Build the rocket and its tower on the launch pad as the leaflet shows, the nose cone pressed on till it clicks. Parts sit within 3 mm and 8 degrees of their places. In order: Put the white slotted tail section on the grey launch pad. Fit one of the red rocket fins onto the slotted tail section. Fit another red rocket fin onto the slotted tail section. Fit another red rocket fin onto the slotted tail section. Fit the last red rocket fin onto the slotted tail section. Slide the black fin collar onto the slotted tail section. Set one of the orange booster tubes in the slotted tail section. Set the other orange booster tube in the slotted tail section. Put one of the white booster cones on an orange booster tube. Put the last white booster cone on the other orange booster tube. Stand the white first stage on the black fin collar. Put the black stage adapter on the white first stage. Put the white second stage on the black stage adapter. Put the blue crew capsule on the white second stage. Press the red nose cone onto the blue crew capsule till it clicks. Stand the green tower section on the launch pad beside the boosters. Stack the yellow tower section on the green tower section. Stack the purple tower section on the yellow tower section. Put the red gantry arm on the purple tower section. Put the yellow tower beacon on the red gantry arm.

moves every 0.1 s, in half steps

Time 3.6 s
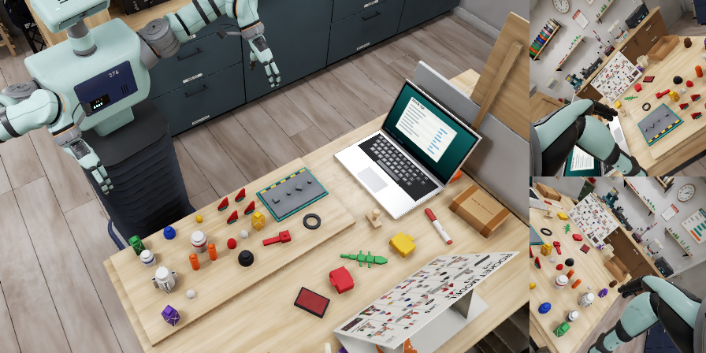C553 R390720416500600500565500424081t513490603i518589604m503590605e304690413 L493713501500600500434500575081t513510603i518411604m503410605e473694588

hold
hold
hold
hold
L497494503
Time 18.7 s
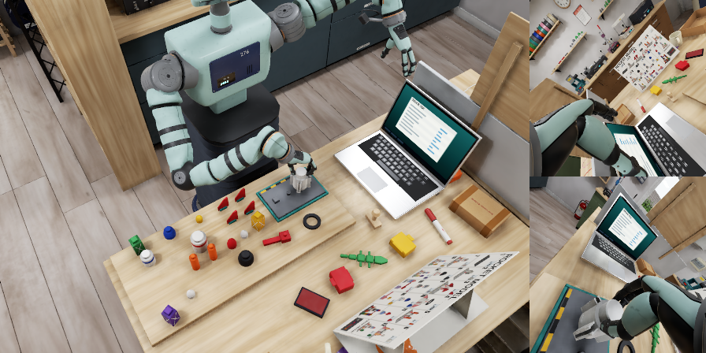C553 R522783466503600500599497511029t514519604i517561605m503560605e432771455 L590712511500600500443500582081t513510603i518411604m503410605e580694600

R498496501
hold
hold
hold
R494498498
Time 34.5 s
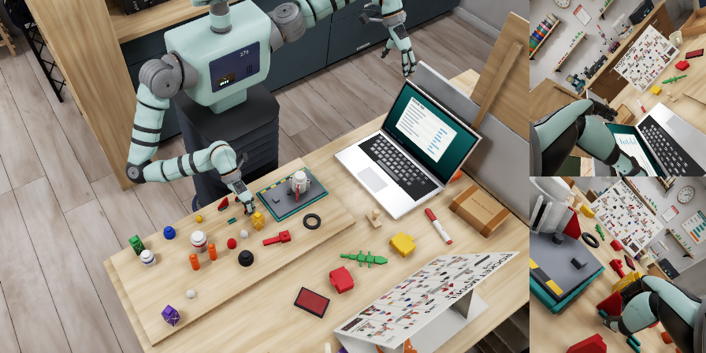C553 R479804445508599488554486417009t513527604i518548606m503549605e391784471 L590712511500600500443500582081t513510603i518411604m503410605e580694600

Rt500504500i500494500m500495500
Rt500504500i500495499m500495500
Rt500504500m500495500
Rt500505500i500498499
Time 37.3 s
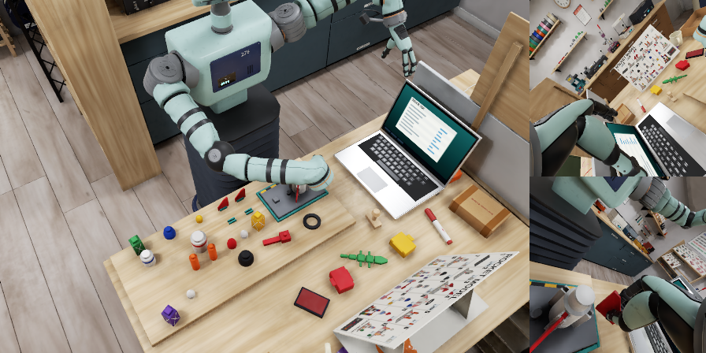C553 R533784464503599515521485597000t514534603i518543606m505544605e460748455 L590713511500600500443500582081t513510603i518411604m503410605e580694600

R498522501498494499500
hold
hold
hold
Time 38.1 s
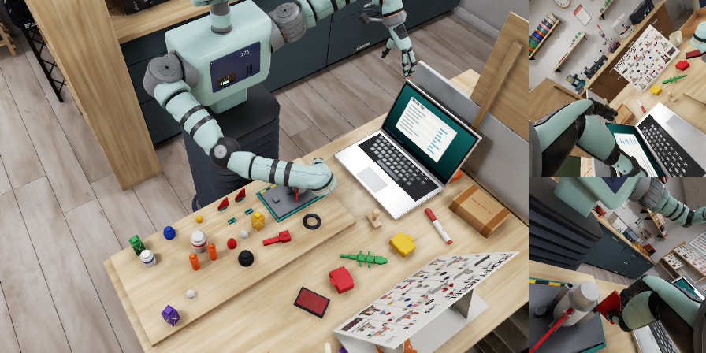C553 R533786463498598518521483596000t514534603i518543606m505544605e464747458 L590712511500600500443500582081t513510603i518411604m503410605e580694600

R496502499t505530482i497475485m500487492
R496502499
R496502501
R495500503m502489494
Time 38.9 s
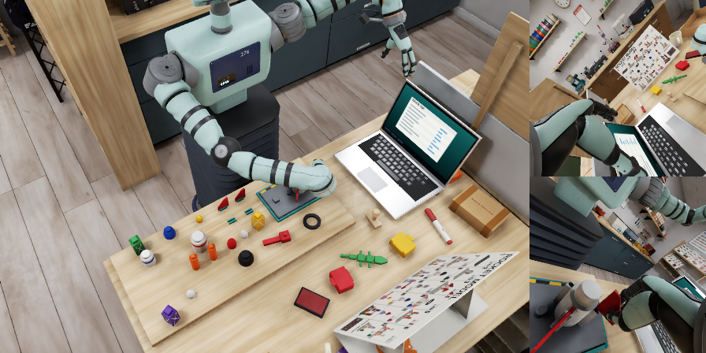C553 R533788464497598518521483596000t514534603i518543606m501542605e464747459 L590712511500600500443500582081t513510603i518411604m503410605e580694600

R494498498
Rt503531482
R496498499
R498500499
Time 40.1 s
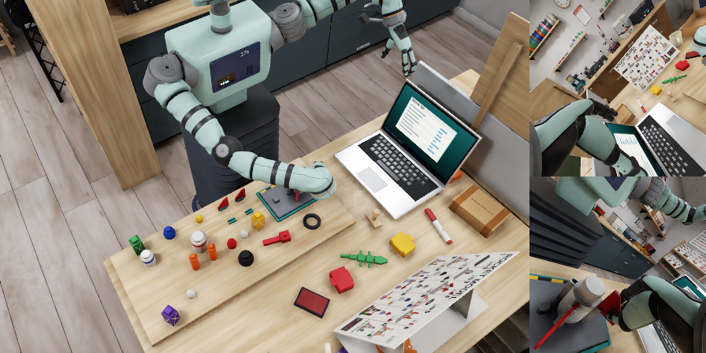C553 R533790463497598518521483596000t514534603i518543606m501542605e465747459 L590712511500600500443500582081t513510603i518411604m503410605e580694600

R497512503
R497516503
R496520501
R496522501
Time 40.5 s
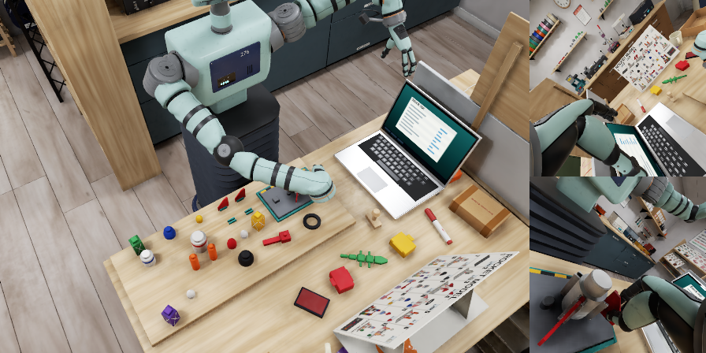C553 R533795463497598518522483596000t514533604i518543606m501542605e466748461 L590712511500600500443500582081t513510603i518411604m503410605e580694600

R496520501
R496518501
R496512501
R498506501
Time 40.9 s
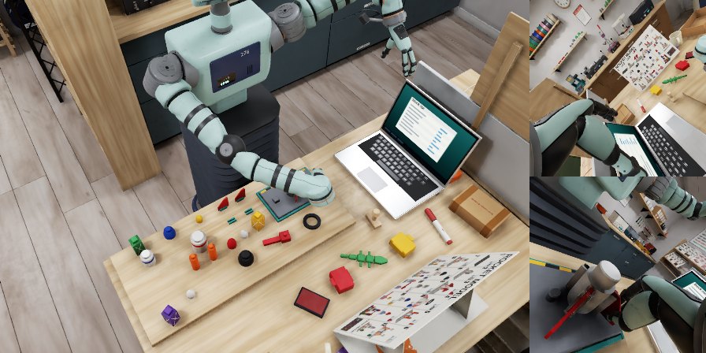C553 R533799463497598518522483596000t514533604i518543606m501542605e467749463 L590712511500600500443500582081t513510603i518411604m503410605e580694600

R498502501
hold
hold
Rt501524488i498480489m503491495
R496494501t500509497i499493497m501497499
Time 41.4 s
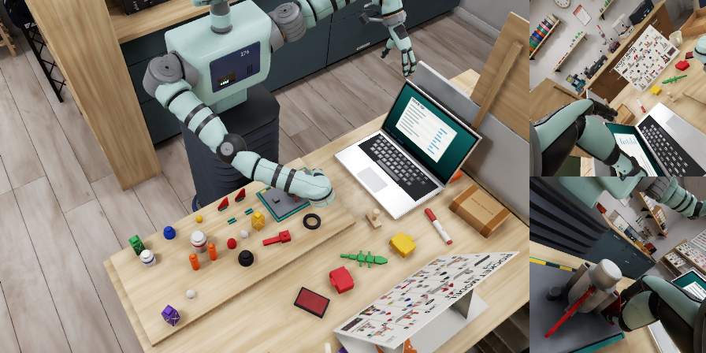C553 R533799463497598518522483596000t514533604i518543606m502543605e468749463 L590712511500600500443500582081t513510603i518411604m503410605e580694600

Rt500499500i500501500m499500500
Rt500499500i500501500m498501500
Rt500498500i500501500m499502500
Ri500502499m499502499
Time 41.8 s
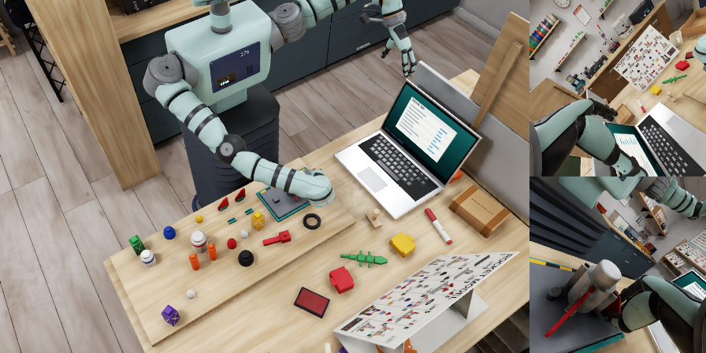C553 R533799463497598518522483596002t514531604i518546606m501545605e468749463 L590712511500600500443500582081t513510603i518411604m503410605e580694600

Rt500495500i500507500m499507499
Rt499489500i500515499m500512500
Rt499486500i500515499m502514500
Rt499490501i500510500m502511501
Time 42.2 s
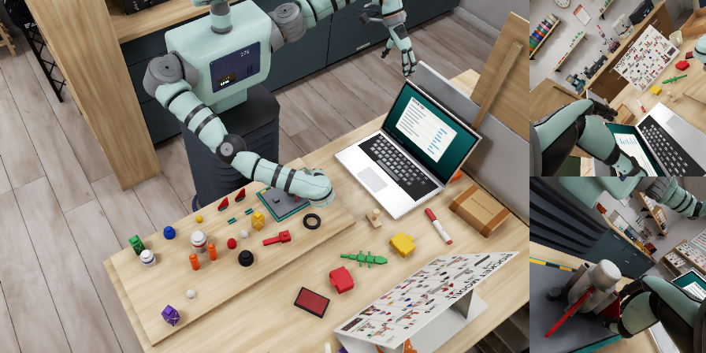C553 R533799463497598518522483596023t513522604i518558605m501555605e468749463 L590712511500600500443500582081t513510603i518411604m503410605e580694600

R495496503t500495500m502506500
R494496505
Rm501501500
hold
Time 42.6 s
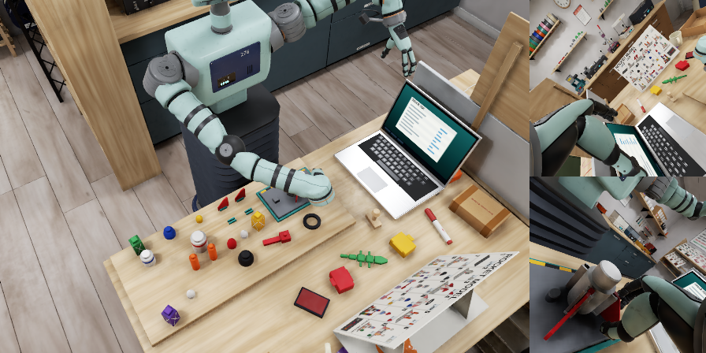C553 R533799464497598518521483596033t513517604i518562606m503561605e467750463 L590712511500600500443500582081t513510603i518411604m503410605e580694600

hold
R496486501
R496470501
R493446502500498500500
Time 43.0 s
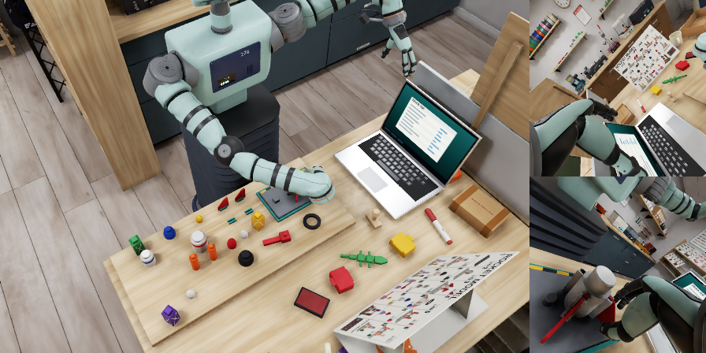C553 R533795464497598518521483596033t513517604i518562606m503562605e466749461 L590712511500600500443500582081t513510603i518411604m503410605e580694600

R485426502498494499500
R455416497494480498500
R420418495491466495500
R392448492488458492500
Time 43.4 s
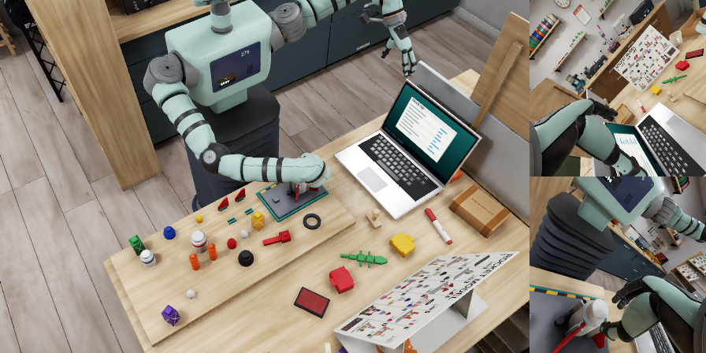C553 R521778462498599511503489599033t513517604i518562606m503562605e457747452 L590712511500600500443500582081t513510603i518411604m503410605e580694600

R373482491486454492500
R367506489487452496500
R367520489490450499500e404478459
R373532491492450500500e404468465
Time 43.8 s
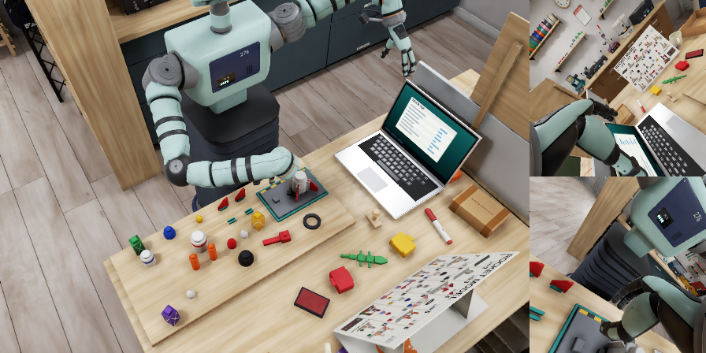C553 R493780459502600499467501594033t513517604i518562606m503562605e435747442 L590712511500600500443500582081t513510603i518411604m503410605e580694600

R380538491492454500500e409476477
R396538492496464501500e421484487
R416536494498476501500e433496494
R443528495499488502500
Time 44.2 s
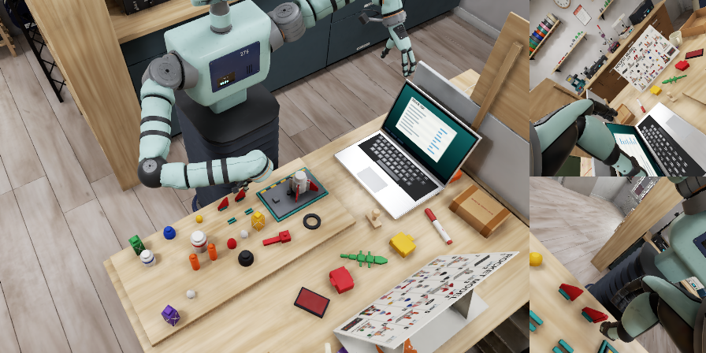C553 R473788457503600496446506584033t513517604i518562606m503562605e416744438 L590712511500600500443500582081t513510603i518411604m503410605e580694600

R468518497
R485508500500498500500
hold
R498498501
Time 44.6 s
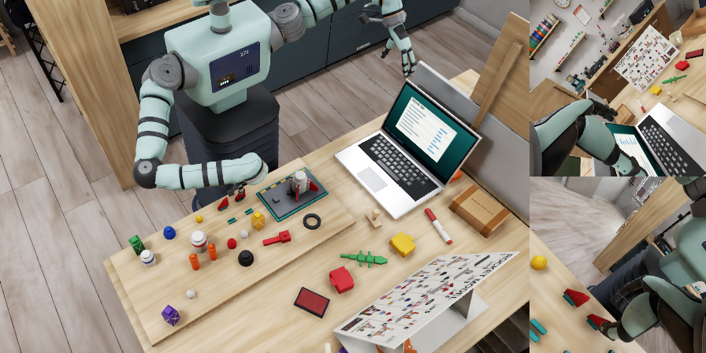C553 R470790457503600496445505583033t513517604i518562606m503562605e412745439 L590712511500600500443500582081t513510603i518411604m503410605e580694600

hold
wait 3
R500500500
hold
hold
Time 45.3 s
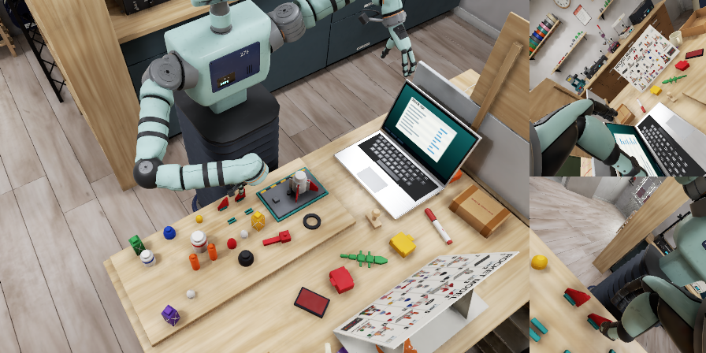C553 R470791457503600496445505584033t513517604i518562606m503562605e413745439 L590712511500600500443500582081t513510603i518411604m503410605e580694600

hold
R498518501t500504500i500494500m500495500
R498538501500502500500
R498544501t500504500i500494499m500495500
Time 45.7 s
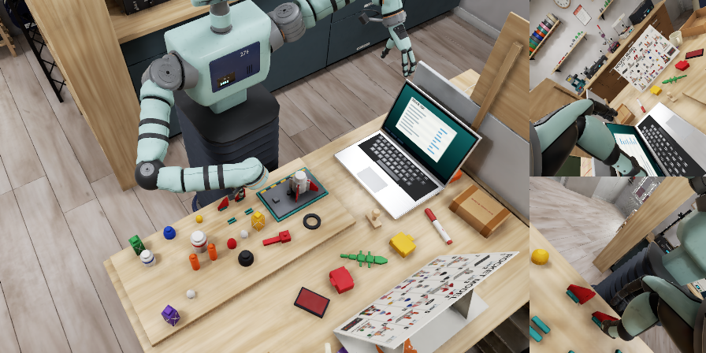C553 R470797457503600496446505584025t513520604i518557606m503557605e413748440 L590712511500600500443500582081t513510603i518411604m503410605e580694600

R498544501t500503500i500494499m500495500
R498534501t500503500i500495500m500495500
R498522501t500503500m500495500
R498510501t500504500i500496500m500495500
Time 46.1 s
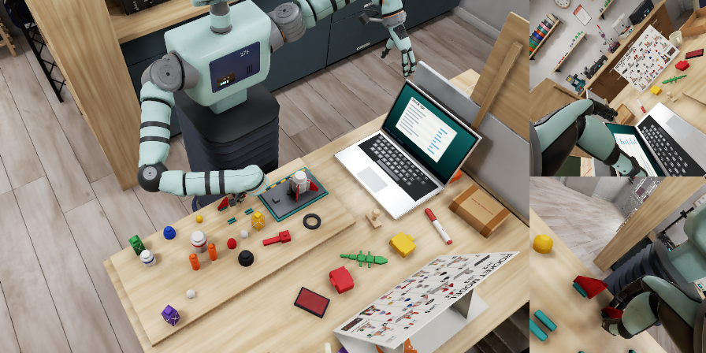C553 R470804457503600496446505584016t513523604i518552605m503552605e413754442 L590712511500600500443500582081t513510603i518411604m503410605e580694600

Ri500495500m500495500
Rt500504500i500495500m500495500
Rt500504500i500495500m500500499
Rt500504500i500494500m500500499
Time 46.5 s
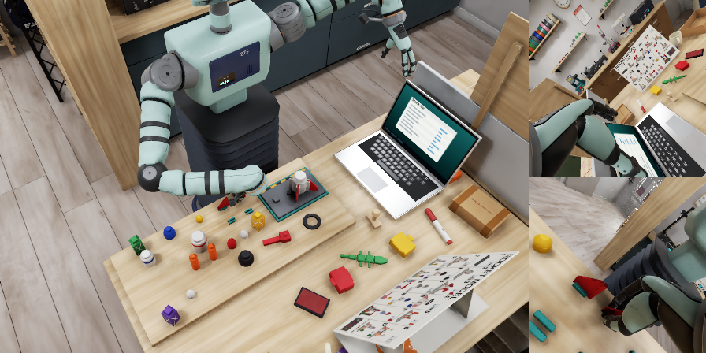C553 R470804457503600496446505584008t513528604i518547606m503549605e412754442 L590712511500600500443500582081t513510603i518411604m503410605e580694600

Rt499504500i500494500m500501500
Rt499504500
Rt500504500i500497499
R500496500t500501500i500496499
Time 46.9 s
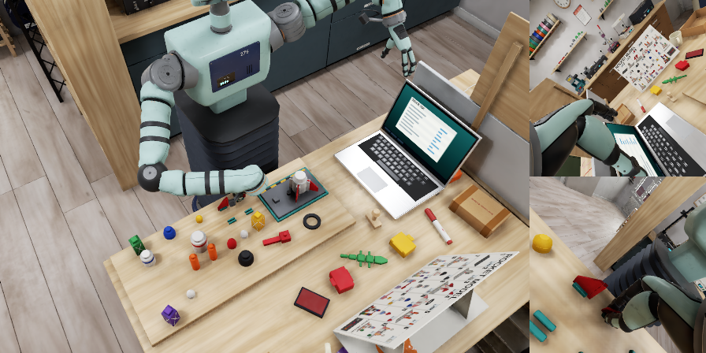C553 R470804457503600496446505584004t513530605i518544606m503550606e413754442 L590712511500600500443500582081t513510603i518411604m503410605e580694600

R502486501t502513495i498487495m500495498
R508474502500502500500t503526487i497479489m500491495
R531460509504516501500t505534480i497473485m501488494
R557450517507532504500t506532481i498473484
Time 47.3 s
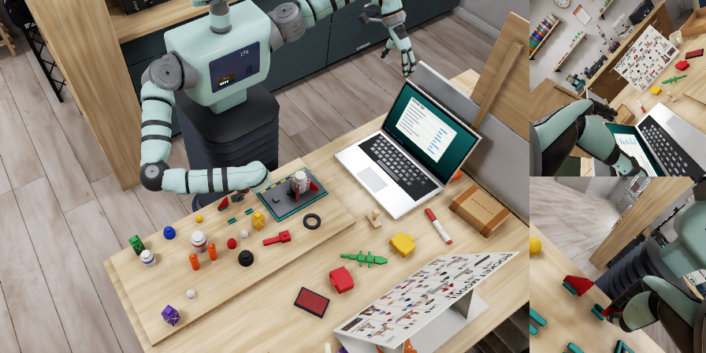C553 R475797458501600497454503588000t511534603i518542605m504546604e415751441 L590712511500600500443500582081t513510603i518411604m503410605e580694600

R575448522511548505500e553488497
R584448527513558504500i496475485m500490495
R588452528515562500500
R588456528515560498500
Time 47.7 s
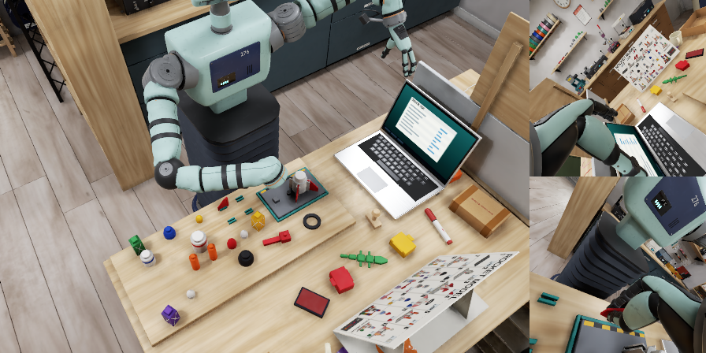C553 R494787464499600507495493600000t511534603i518541605m505547604e426749441 L590712511500600500443500582081t513510603i518411604m503410605e580694600

R582468527513554498500
R570482523509544497500
R547498516505528497500t508530482m499489494
R524512509503512497500
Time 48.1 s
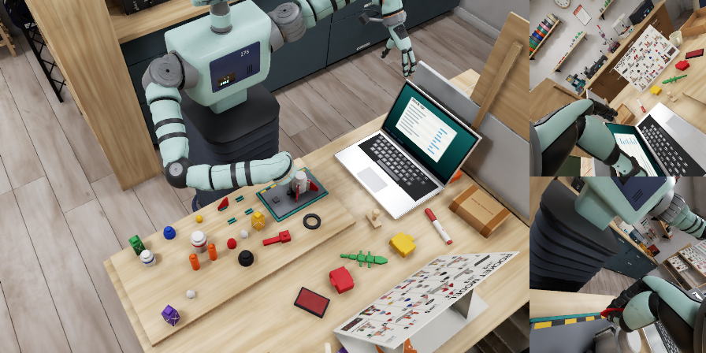C553 R508785469502599513522487597000t511534603i518541605m505547604e433751443 L590712511500600500443500582081t513510603i518411604m503410605e580694600

R510510503
R500502500501502498500
hold
hold
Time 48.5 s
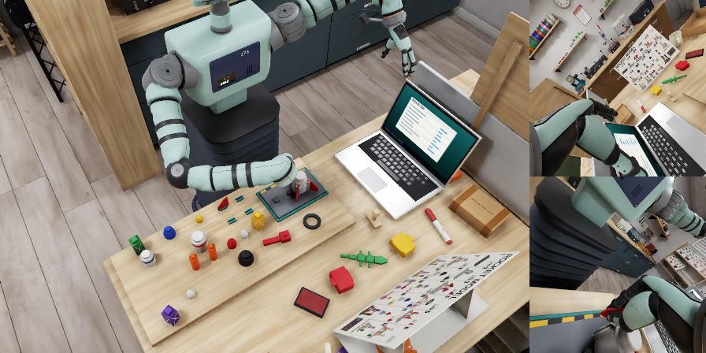C553 R509786469503599514523486596000t512534603i518541605m505547604e433753444 L590712511500600500443500582081t513510603i518411604m503410605e580694600

R498478501m499488493
R498462501500502500500
R498476501500512500500
R496494501499522498500
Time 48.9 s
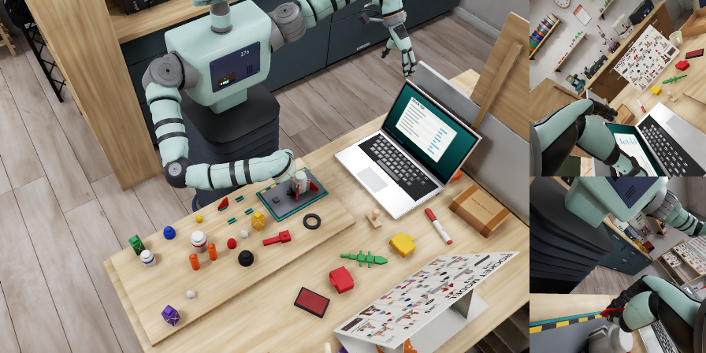C553 R509781469504599513529486595000t511534603i518541605m508546604e432751443 L590712511500600500443500582081t513510603i518411604m503410605e580694600

R496502501499526498500t509531482m496487493
R496504501500526500500
R496502501500526500500
R497502503500526500500
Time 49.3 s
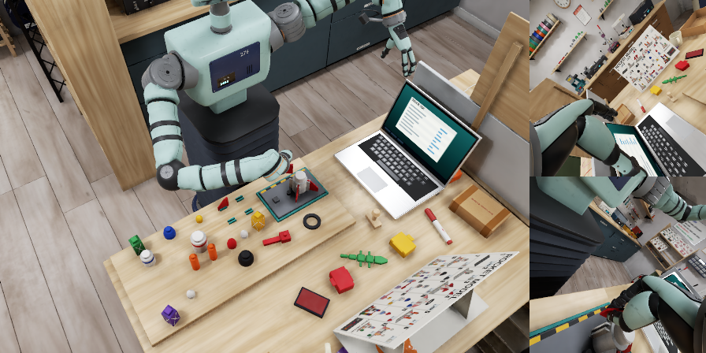C553 R509783469507599511548487587000t512534603i518541605m508546604e426753442 L590712511500600500443500582081t513510603i518411604m503410605e580694600

R498500501501516498500t510531481i496476486m496487492
hold
R498498501500500500500
hold
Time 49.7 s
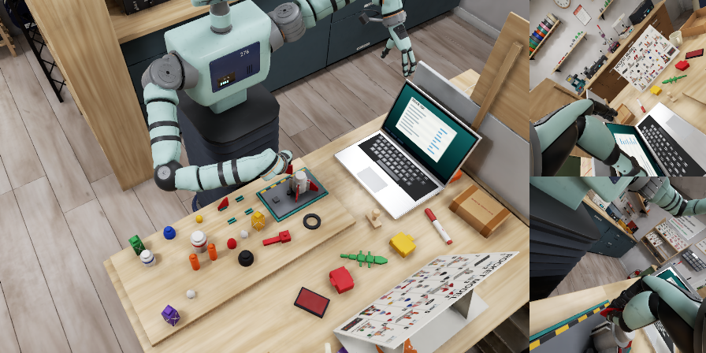C553 R509783469508599511552486585000t513534603i518542605m507546604e424754443 L590712511500600500443500582081t513510603i518411604m503410605e580694600

R498498501
R498502501
R498504501
R496506501498498501500
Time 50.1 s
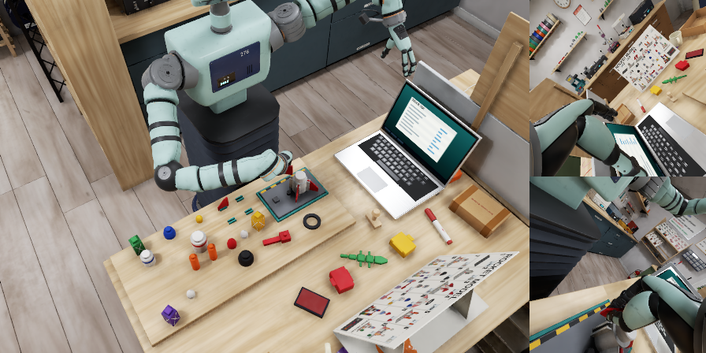C553 R509784469507599511551487585000t513534603i518542605m507546604e424755443 L590712511500600500443500582081t513510603i518411604m503410605e580694600

R496506499
R498506499
R498506501t510531481m497486491
R498506501498500499500
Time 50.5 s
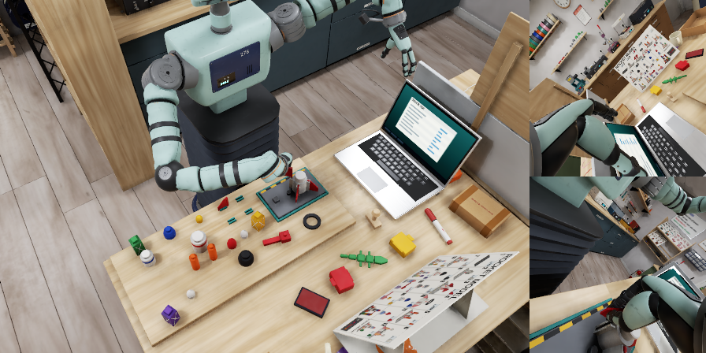C553 R509786469507599510551488585000t513533604i518542605m506545604e425755443 L590712511500600500443500582081t513510603i518411604m503410605e580694600

R498506501
R498504499m499489493
R498502499m499491494
R498502501m500494497
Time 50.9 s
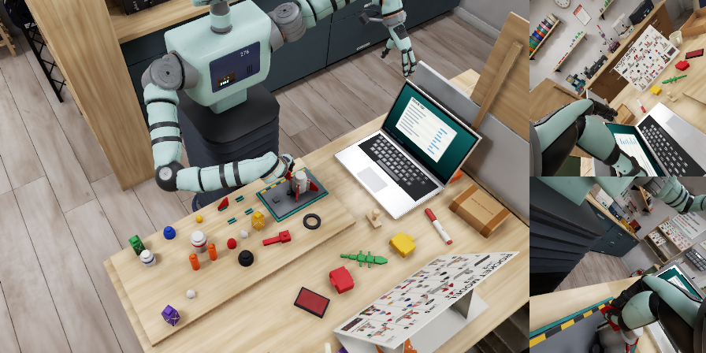C553 R509788469507599510551488585000t517533604i518543606m502541601e425756444 L590712511500600500443500582081t513510603i518411604m503410605e580694600

R499500504i496474484m501499500
R499498504
R499498504t504531481i496473484m501497498
R498498501
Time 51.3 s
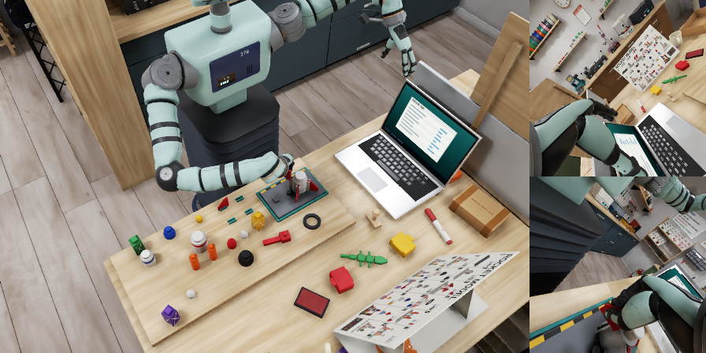C553 R509788469507599510551488585000t518534603i518544606m504543602e425756444 L590712511500600500443500582081t513510603i518411604m503410605e580694600

R496498499t503530482
R497498497
R497498497
R496498501t502530483m500495498
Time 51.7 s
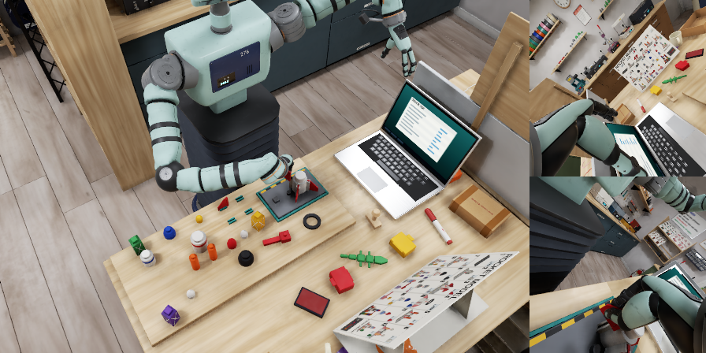C553 R509788469507599510551488585000t518534603i518544606m504543602e425756444 L590712511500600500443500582081t513510603i518411604m503410605e580694600

R497500503
R497504503
R498506501
Rt501530482
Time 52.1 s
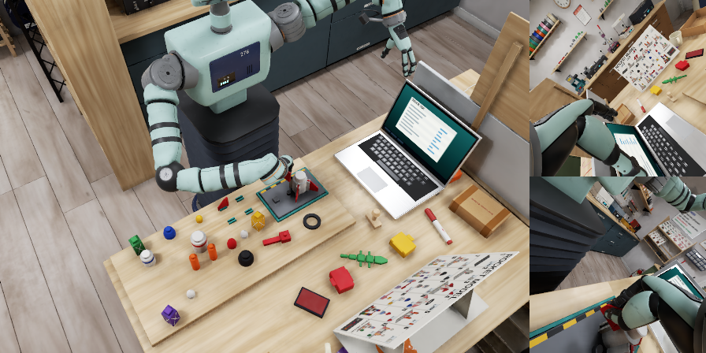C553 R509790469507599510551488585000t517534603i518544606m504543603e425757444 L590712511500600500443500582081t513510603i518411604m503410605e580694600

hold
hold
R498498501500494500500
R498498501501482498500
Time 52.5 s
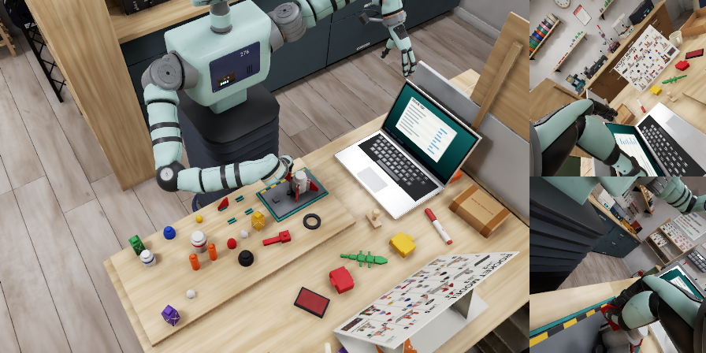C553 R509790469507599510545488588000t517534603i518544606m504543603e426757444 L590712511500600500443500582081t513510603i518411604m503410605e580694600

R498496499499476496500
R498496499499474498500
R499498502501474498500t500530483m500496498
R499498502501474496500
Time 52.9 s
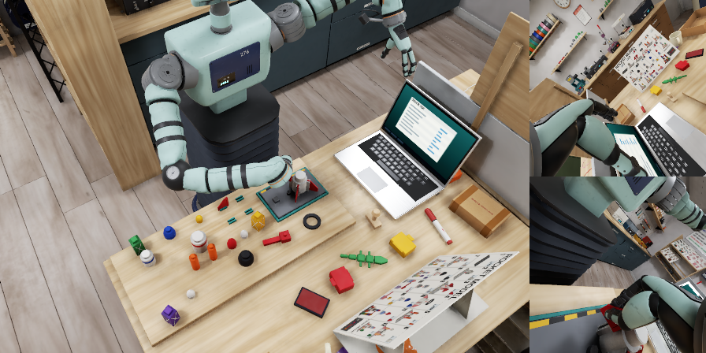C553 R509790469507599512529487595000t516534603i518544606m504542603e430756444 L590712511500600500443500582081t513510603i518411604m503410605e580694600

R499498502501474496500
R499496504501474496500
R499496504501474496500
R499498504501474498500
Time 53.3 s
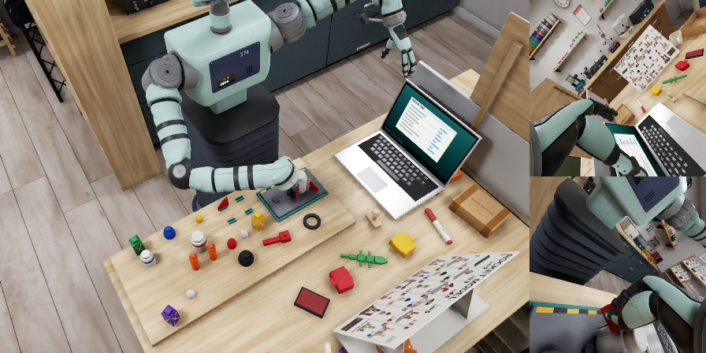C553 R509790469507599514509485598000t517534604i518544606m503541602e434754445 L590712511500600500443500582081t513510603i518411604m503410605e580694600

R501498504501480498500t499530482i496472484m500498499
R501500504
R499502504
Rt497530482m501500500
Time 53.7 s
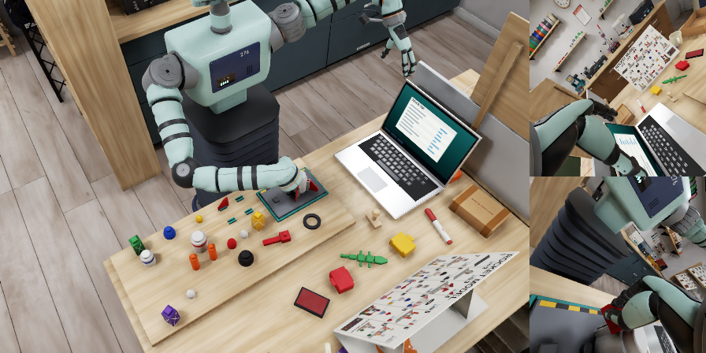C553 R509790469507599515503485599000t517534604i518544606m503541602e437754445 L590712511500600500443500582081t513510603i518411604m503410605e580694600

hold
hold
R498488506
R498478506
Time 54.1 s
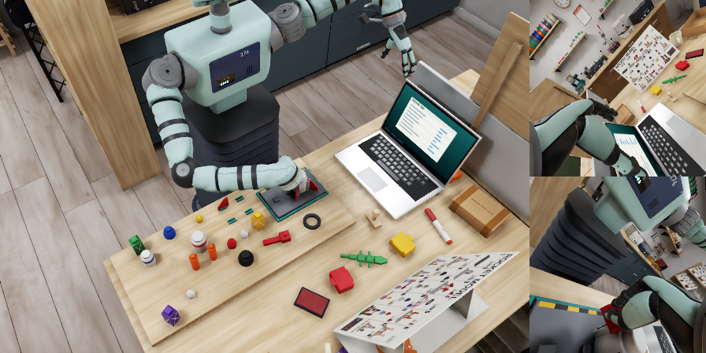C553 R509789469507599515503485599000t517533604i518544606m504541602e437753445 L590712511500600500443500582081t513510603i518411604m503410605e580694600

R497474503t496531482m499499499
R497474503
R499482504
Rt501529483i496474485m501492496
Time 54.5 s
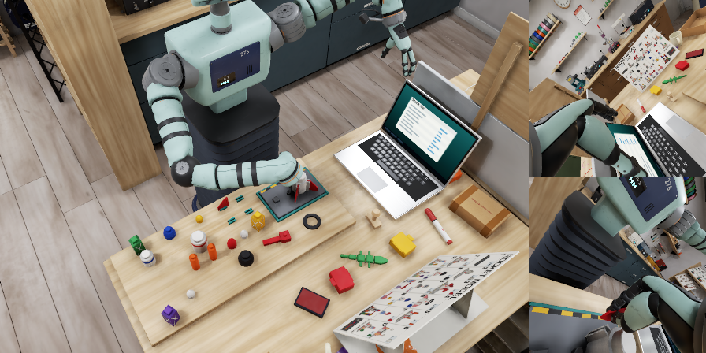C553 R510785469507599515503485599000t501538601i517535603m503550606e437751444 L590712512500600500443500582081t513510603i518411604m503410605e580694600

Rt508527485i496479487m502486493
Rt515519491i498490493m501482491
R496496501t511512495i499496497m500478488
R496484501t511512494m497477487
